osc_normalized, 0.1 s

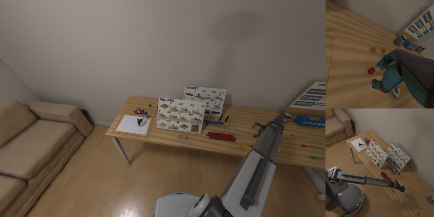R 692 -550 79, -1 1 -100, 77 -64 -1, 40, tips 15 20 122, 24 75 123, 6 75 123, -9 31 78, -18 32 70. Base. Camera 36 182 873, 72 12 -68, 16 -99 0

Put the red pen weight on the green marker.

[0.004, -0.024, -0.055, 0.000, 0.000, 0.000, 0.14, 0.000, 0.000, 0.000, 0.000, 0.000, 0.000, 0.000, 0.000, 0.000, 0.000, 0.000, 0.000, 0.000, 0.000, 0.000, 0.000, 0.000, 0.000]
